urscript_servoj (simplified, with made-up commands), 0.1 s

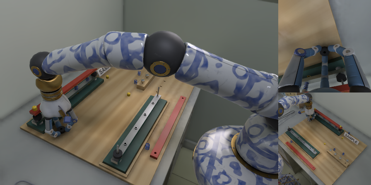R joints -22 65 -17 50 16 67 -28, 666 167 29, 0 0 -100, 81 59 0, 23, tips 0 -18 146, 17 9 146, -18 11 146. Torso joints 543. Base. Camera 246 485 564, 32 -73 -61, -89 -44 6
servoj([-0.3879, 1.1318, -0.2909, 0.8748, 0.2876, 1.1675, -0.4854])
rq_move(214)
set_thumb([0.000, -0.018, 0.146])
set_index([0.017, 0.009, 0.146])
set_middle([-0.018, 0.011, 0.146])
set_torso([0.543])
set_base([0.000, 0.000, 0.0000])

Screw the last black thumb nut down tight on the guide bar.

rq_move(241)
set_thumb([0.000, -0.011, 0.143])
set_index([0.010, 0.006, 0.143])
set_middle([-0.009, 0.005, 0.142])
set_base([0.000, 0.000, -0.0001])
